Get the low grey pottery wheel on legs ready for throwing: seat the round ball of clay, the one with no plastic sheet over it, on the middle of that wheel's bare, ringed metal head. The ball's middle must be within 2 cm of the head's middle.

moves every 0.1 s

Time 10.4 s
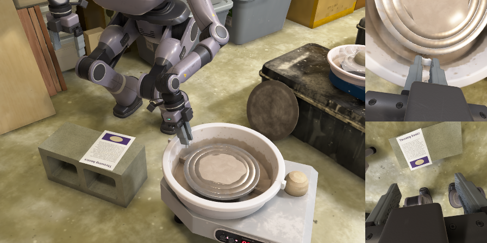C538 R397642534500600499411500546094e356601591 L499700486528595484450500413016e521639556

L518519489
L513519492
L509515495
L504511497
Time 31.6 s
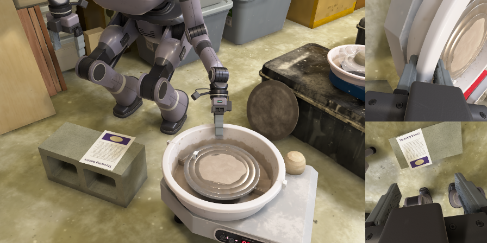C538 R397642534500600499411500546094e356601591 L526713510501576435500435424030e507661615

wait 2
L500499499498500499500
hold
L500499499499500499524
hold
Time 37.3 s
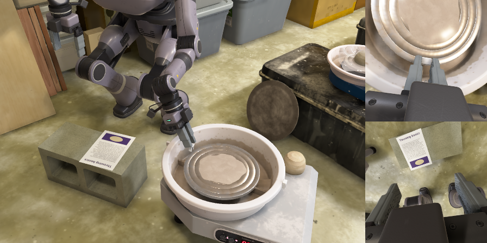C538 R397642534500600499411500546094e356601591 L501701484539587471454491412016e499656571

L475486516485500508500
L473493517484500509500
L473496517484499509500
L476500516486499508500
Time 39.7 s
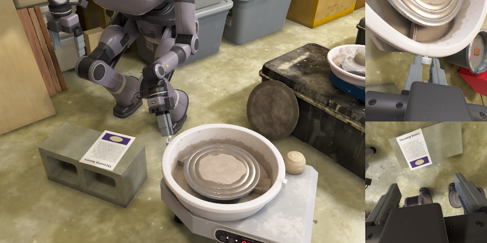C538 R397642534500600499411500546094e356601591 L481700494523576440461451422016e496663594

L498500496511500494500
L498499496514500493500e490494472
L498499497515500492500e490493470
L498500497516500492500
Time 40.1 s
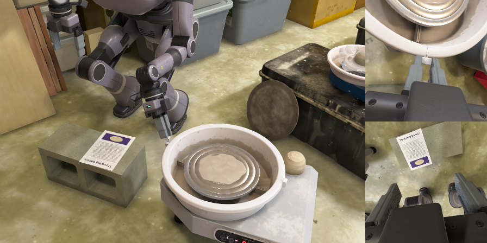C538 R397642534500600499411500546094e356601591 L480700493531584455457470415016e492661584

L498501497516500492500
L499502497515500492500
L499503497514500492500
L500504498510500495500
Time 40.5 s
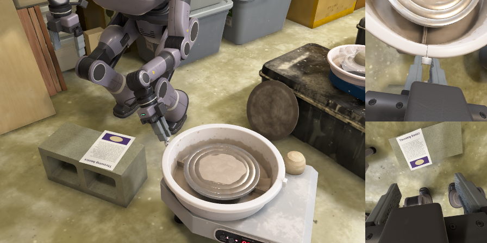C538 R397642534500600499411500546094e356601591 L480701491541588474455495411016e486657572

L502504499505500497500
L504504499
L504502498
L504501498
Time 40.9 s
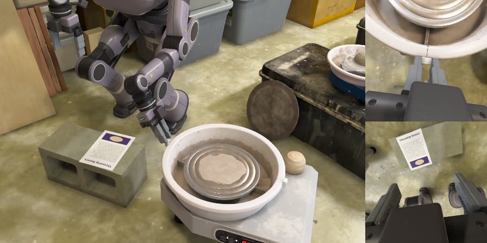C538 R397642534500600499411500546094e356601591 L480702491542588478455500411016e486656570

L503500498
hold
hold
L503503499
L503506499
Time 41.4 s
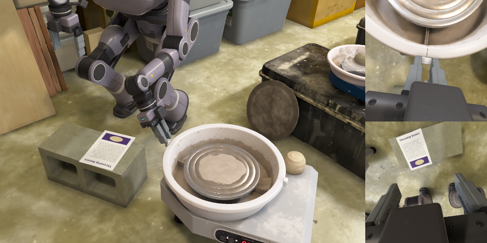C538 R397642534500600499411500546094e356601591 L480703491542588478455500411016e486656570

L504508499
L504508498
L505508498
L505510498
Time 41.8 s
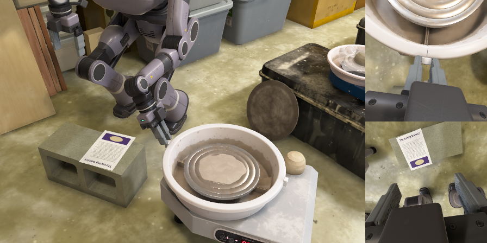C538 R397642534500600499411500546094e356601591 L480704491543588478455500411016e485656569

hold
L506510499
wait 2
L506511499
L507513499
L507514498
L508516498
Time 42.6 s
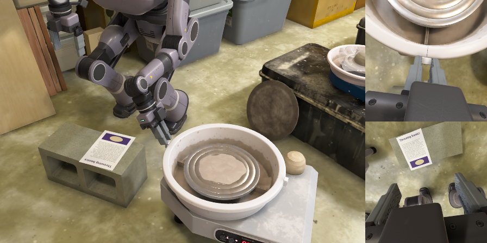C538 R397642534500600499411500546094e356601591 L480704490543588478455500411016e485655569

L509518498
L509520498
L510520499
L500503500
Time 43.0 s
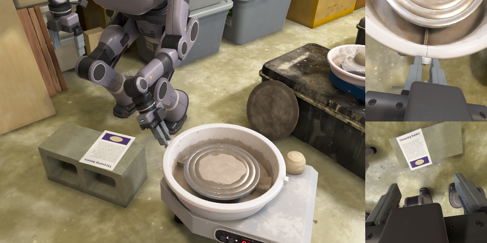C538 R397642534500600499411500546094e356601591 L480704490543588478455499410016e485655569

hold
hold
L501503500
hold
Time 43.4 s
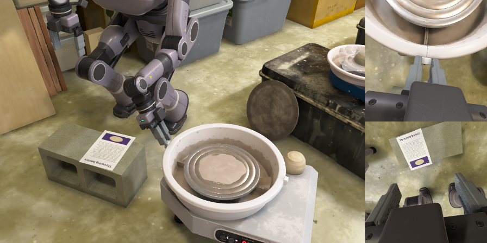C538 R397642534500600499411500546094e356601591 L480704490543588478455500411016e485655569

hold
L502505500
L503508499
L503510499
L504512499
L504513499500500501500
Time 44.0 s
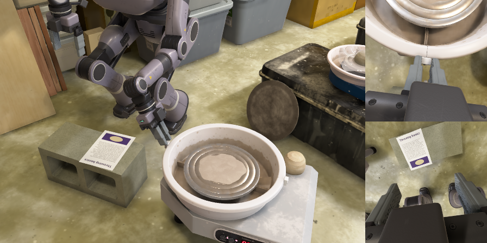C538 R397642534500600499411500546094e356601591 L480704490543587478455500411016e484655568

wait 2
L505514499
L506516499
L507518499
L508520499
L508521499
